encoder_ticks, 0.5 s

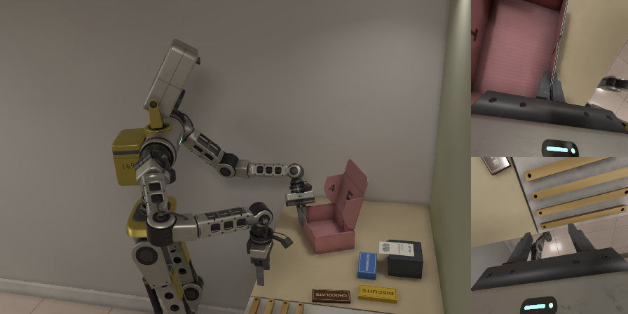R joints 38 74 -43 99 77 -88 33, 398 -430 941, 1 -1 -100, -24 -97 1, 71. L joints 43 1 -22 53 45 -78 -65, 563 34 841, 9 -52 -85, -98 -18 0, 2. Torso joints 475. Base. Camera 408 -1735 1897, -5 92 -39, 100 3 -6
2477,2894,1562,3174,2921,1047,2424,71,2535,2063,1793,2647,2558,1155,1310,2,475,0,0,2048

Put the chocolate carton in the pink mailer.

2477,2894,1562,3174,2921,1047,2424,71,2534,2063,1793,2647,2558,1156,1309,40,475,0,0,2048
